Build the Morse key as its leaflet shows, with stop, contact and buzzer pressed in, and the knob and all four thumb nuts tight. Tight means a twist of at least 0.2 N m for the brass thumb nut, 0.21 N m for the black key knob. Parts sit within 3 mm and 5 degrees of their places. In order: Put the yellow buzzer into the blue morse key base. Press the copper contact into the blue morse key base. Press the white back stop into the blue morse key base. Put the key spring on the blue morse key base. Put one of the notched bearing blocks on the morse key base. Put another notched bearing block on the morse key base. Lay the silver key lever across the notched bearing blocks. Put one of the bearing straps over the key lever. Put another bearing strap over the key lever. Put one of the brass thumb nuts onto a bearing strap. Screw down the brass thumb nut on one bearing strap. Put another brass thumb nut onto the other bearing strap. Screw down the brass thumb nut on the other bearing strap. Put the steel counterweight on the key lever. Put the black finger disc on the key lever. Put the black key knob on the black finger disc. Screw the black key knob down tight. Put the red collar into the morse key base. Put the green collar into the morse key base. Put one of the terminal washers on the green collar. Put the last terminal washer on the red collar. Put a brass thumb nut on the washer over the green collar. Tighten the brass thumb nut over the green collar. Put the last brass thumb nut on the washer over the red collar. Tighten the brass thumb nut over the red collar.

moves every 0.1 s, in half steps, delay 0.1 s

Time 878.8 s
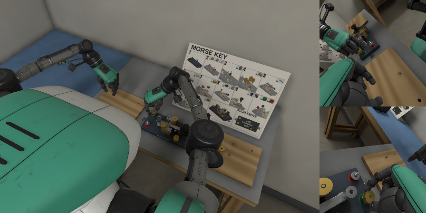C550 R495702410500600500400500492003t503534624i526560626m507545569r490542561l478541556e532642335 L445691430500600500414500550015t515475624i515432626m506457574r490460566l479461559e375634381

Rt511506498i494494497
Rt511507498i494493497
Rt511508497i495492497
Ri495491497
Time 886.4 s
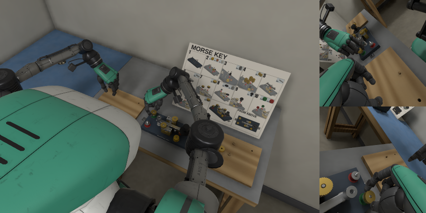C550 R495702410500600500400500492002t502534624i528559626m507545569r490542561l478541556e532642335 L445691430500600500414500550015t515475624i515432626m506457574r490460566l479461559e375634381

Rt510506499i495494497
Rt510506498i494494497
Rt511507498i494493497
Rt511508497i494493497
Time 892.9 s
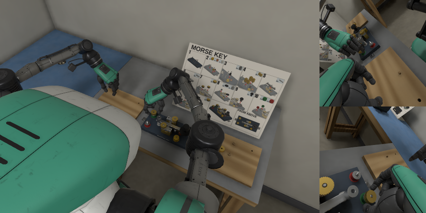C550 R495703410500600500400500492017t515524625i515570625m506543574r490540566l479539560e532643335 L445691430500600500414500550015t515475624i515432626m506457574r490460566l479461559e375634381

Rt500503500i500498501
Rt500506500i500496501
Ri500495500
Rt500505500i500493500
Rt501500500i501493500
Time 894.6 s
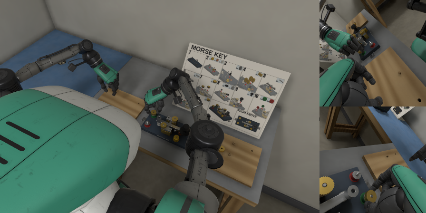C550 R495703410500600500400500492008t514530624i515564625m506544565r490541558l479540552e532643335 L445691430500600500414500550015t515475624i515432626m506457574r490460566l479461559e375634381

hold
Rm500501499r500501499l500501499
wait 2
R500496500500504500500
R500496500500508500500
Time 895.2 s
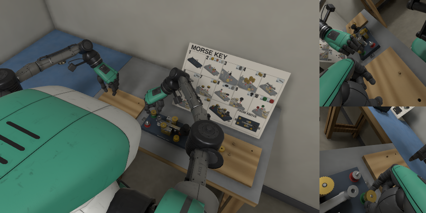C550 R495703410500600500400500493009t514530624i515563625m506544563r490542556l478542551e533643335 L445691430500600500414500550015t515475624i515432626m506457574r490460566l479461559e375634381

R502496499500510500500
R500496500500510500500
R500496500500510500500
R500496500500510500500
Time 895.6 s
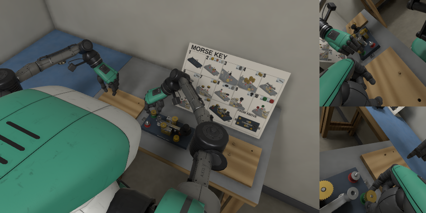C550 R495703410500600499400500500008t513530624i515564625m506544563r490542556l478542551e536643333 L445691430500600500414500550015t515475624i515432626m506457574r490460566l479461559e375634381

R500496500500510500500t509540480m500501499r499501499
R500496500500510500500
R500496500502510499500
R500496500502510499500
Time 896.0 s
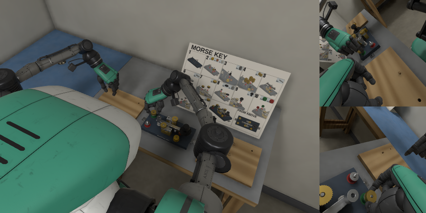C550 R495703409500600500400500507009t512530624i516564625m506545562r490543556l478542551e539643332 L445691430500600500414500550015t515475624i515432626m506457574r490460566l479461559e375634381

R500496500500510500500
R501496502500510500500
R501496502500510500500t511540480
R502496499500510500500
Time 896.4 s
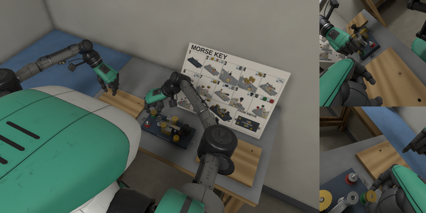C550 R495703410500600499401500514009t512530624i516564625m506545562r490543556l478542551e541643331 L445691430500600500414500550015t515475624i515432626m506457574r490460566l479461559e375634381

R502496499500510500500
R502496499500510500500
R500496500500510500500
R500496500502510499500
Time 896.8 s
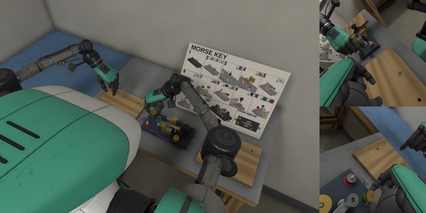C550 R495703410500600499402500520009t512530624i516564625m506545562r490543556l478542551e543643330 L445691430500600500414500550015t515475624i515432626m506457574r490460566l479461559e375634381

R502496499502508499500t511541479i507463480
hold
R500496500500504500500
hold
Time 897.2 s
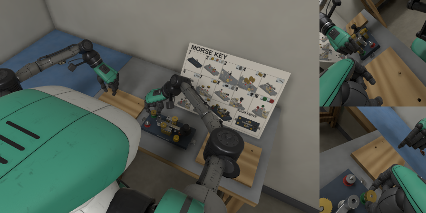C550 R495703410500600500403500524009t512530624i516564625m506545562r490543556l478542551e545643329 L445691430500600500414500550015t515475624i515432626m506457574r490460566l479461559e375634381

R500496500500504500500
R500496500500506500500t512541479i507462480
R502496499500508500500
R502498499500508500500
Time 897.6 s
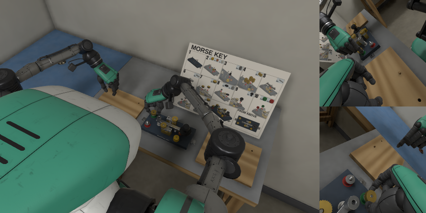C550 R495703410500600500404500528009t513530624i516564625m506545562r490543556l478542551e546643328 L445691430500600500414500550015t515475624i515432626m506457574r490460566l479461559e375634381

R502498499500510500500e510490497
R502496499500510500500
R502496499500510500500
R502496499500510500500
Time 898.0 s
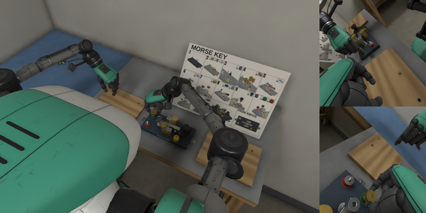C550 R495703410500600499406500534009t513530624i516564625m506545562r490543556l478542551e547642327 L445691430500600500414500550015t515475624i515432626m506457574r490460566l479461559e375634381

R502496499500510500500
R503496501500510500500t513541479i508463480
R503496501502510499500
hold
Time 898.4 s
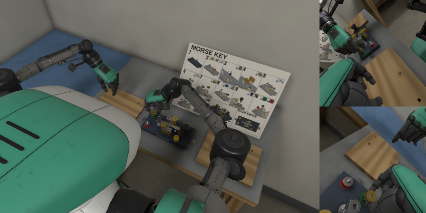C550 R495703410500600500408500539009t515530624i515564625m506545562r490543556l478542551e549642327 L445691430500600500414500550015t515475624i515432626m506457574r490460566l479461559e375634381

R502496499500504500500
R502496499500504500500
R502496499500506500500
hold
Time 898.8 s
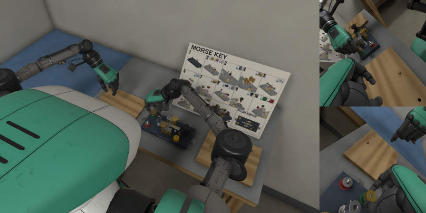C550 R495703409500600499409500542005t524534624i515563625m507545562r490543556l478542551e550642326 L445691430500600500414500550015t515475624i515432626m506457574r490460566l479461559e375634381

R504498503502504499500t499535481i508463480
R517502502499506498500t493507497i507468482
Rt493504499i506471483
R505500497500498500500i506471483 B500500500
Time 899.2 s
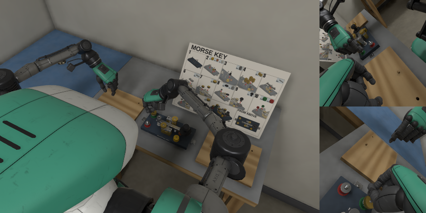C550 R492702410499600499410499544000t526561612i517554623m507545562r490543556l478542551e549641326 L444692430500600500414500550015t515475624i515432626m506457574r490460566l479461559e375634381

Rt494507496i507470482
Rt493507496i506471483
hold
hold
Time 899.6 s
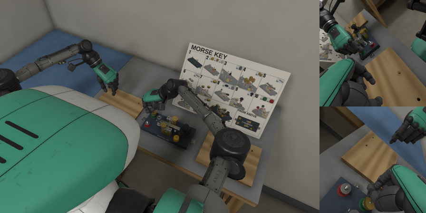C550 R492703410499600500409499543000t527560613i517552622m507545562r490543556l478542551e549642327 L444691430500600500414500550015t515475624i515432626m506457574r490460566l479461559e375634381

Rt493508495
hold
Rt493507496
Ri506473484
Rt493505497i505474485
Rt493505498i505475487
Rt493504498i505476487
Rt493504499i505477488
R506502499t491498502i503483492
R503500501t490493504i502488495
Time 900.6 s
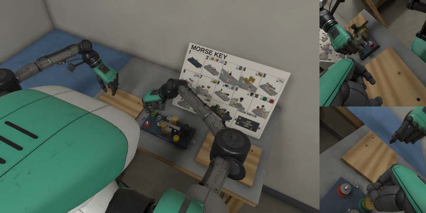C550 R492702410499600500410499543000t526559615i517552623m507545562r490543556l478542551e549642327 L444691430500600500414500550015t515475624i515432626m506457574r490460566l479461559e375634381

R499500503t490490505i501491497
R496498505t490488506i501494498
R496496505t489480509i499505502m500498512r501497510l501497509
R496494502t490485507i500502501m500498511r501498509l501498508
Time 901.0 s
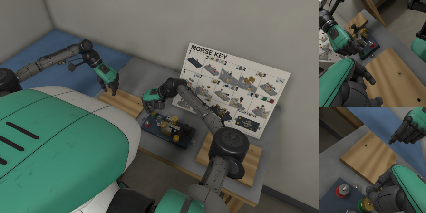C550 R491702411499600500410500543000t526554617i517552624m507544565r490541558l479540553e547641328 L445691430500600500414500550015t515475624i515432626m506457574r490460566l479461559e375634381

R497492499t490489506i500499500m500499505r500500504l500499503
R497486499t494489504i500501500m500500502r500500502l500500502
R502480499500498500500t494492502m500500502
R502476499500494500500t495493502i500501500r500500502
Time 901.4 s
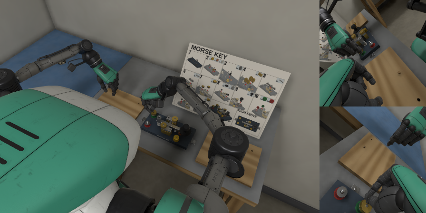C550 R491699411500600500409500542000t518540623i516556625m507543573r490540565l479539559e547640328 L444691430500600500414500550015t515475624i515432626m506457574r490460566l479461559e375634381

R504476498501486502500t497497501r500500501
R508476498501476502500
R512478496500470500500r500500501
R512480494500468500500
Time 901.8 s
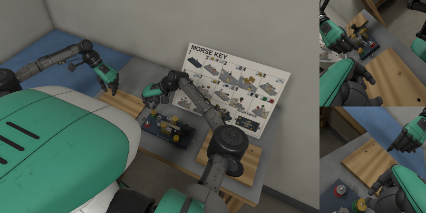C550 R493694410499600500404499527000t515537624i516556625m507543574r490540566l479539559e546639329 L444691430500600500414500550015t515475624i515432626m506457574r490460566l479461559e375634381

R511482495500472500500
R512484496499476498500
R508488498500482500500
R505492497500488500500
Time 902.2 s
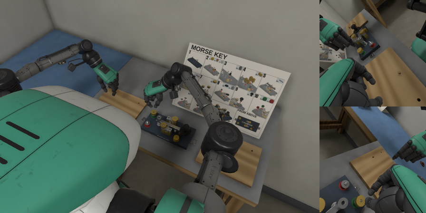C550 R495691410499600500400499509000t515537624i516556625m507543574r490540566l479539560e542639331 L444691430500600500414500550015t515475624i515432626m506457574r490460566l479461559e375634381

hold
R502498499500498500500
hold
hold
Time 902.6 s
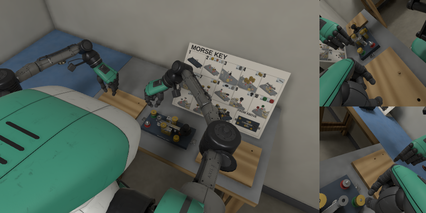C550 R495690409499600500400499506000t515537624i516556625m507543574r490540566l479539560e542639332 L444691430500600500414500550015t515475624i515432626m506457574r490460566l479461559e375634381

hold
Rt500497501i500504502m500500502
Rt499485503i500510503m499502516
Rt500474503i502530503m498519539
Rt500463499i504541498m499544546
Rt501468497i506529498m501552532
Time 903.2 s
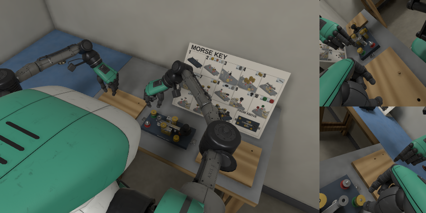C550 R495690409499600500400499506032t515518628i517579629m505552605r490540566l479539560e542639332 L444691430500600500414500550015t515475624i515432626m506457574r490460566l479461559e375634381

Rt500477496i506514497m502537511
Rt500488497i504509498m501516501
Rm500512499
Ri500503499
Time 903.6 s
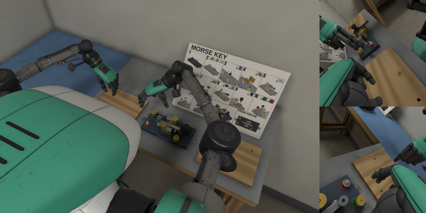C550 R495690409499600500400499506096t515489623i524603625m506598626r490540566l479539560e542639332 L444691430500600500414500550015t515475624i515432626m506457574r490460566l479461559e375634381

Rt501500500i500498501m500499500
Rt500506501i500490501m500490500
Rt500511501i500486501m500488500
Rt499515501i500489500m500489500
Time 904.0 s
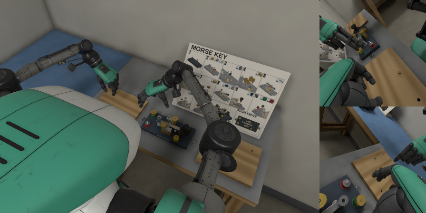C550 R495690409499600500400499506090t515492624i524597626m506597625r490540566l479539560e542639332 L444691430500600500414500550015t515475624i515432626m506457574r490460566l479461559e375634381

Rt500512500i500490500m500488500
Rt500511500i500489500m500488500
Rt500512500i500490500m500488500
Rt500512500i500490500m500488500
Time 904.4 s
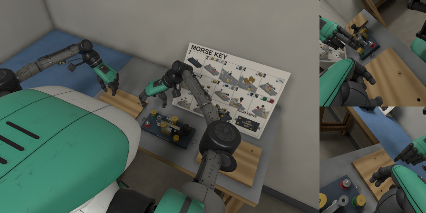C550 R495690409499600500400499506059t515508624i524583626m506582625r490540566l479539560e542639332 L444691430500600500414500550015t515475624i515432626m506457574r490460566l479461559e375634381

Rt500510500i500490500m500495500
Rt500509500i500494500m500495500
Rt500503500i500496500m500497500
Rt500503500
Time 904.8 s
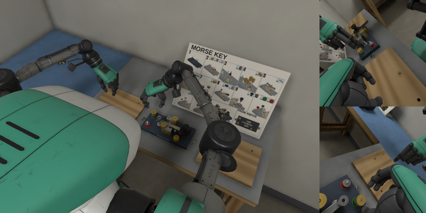C550 R495690409499600500400499506037t515521625i524572626m506573626r490540566l479539560e542639332 L444691430500600500414500550015t515475624i515432626m506457574r490460566l479461559e375634381

Rt500503499i500496499m500498499r500500499l500500499
Rt500501500i500499500m500499500r499500500l500500501
Rl500500501
Ri500501500
hold
R500502500r501500500l500500499
R500504500
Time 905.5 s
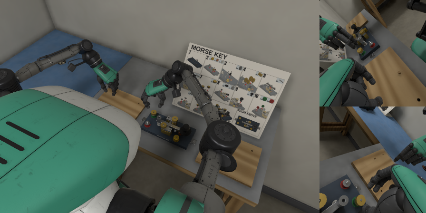C550 R495690410499600500400499506033t515522625i524570625m506571625r489540566l479539560e541639332 L444691430500600500414500550015t515475624i515432626m506457574r490460566l479461559e375634381

R500508500e498496501
R500514500
R499516498
R499520498
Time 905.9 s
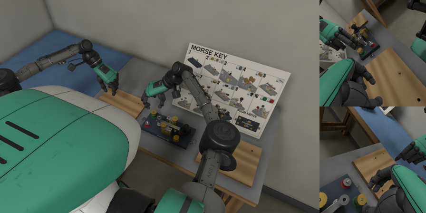C550 R495693410499600500400499506033t515522625i524570625m506571625r490540566l479539559e541639332 L444691430500600500414500550015t515475624i515432626m506457574r490460566l479461559e375634381

R500518500
R500518500
R499516498
R499510498
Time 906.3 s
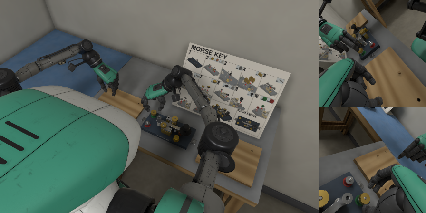C550 R495697410499600500400499507033t515522625i524570625m506571625r490540566l479539559e540641332 L444691430500600500414500550015t515475624i515432626m506457574r490460566l479461559e375634381

R500504500
hold
hold
hold
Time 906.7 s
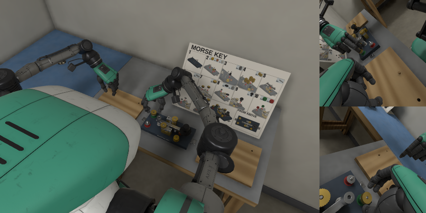C550 R495698409499600500400499506033t515522625i524570625m506571625r490540566l479539559e540641332 L444691430500600500414500550015t515475624i515432626m506457574r490460566l479461559e375634381

R500500500499500498500
R498502501501498497500
R498504501501498497500
R500506500
R500508500
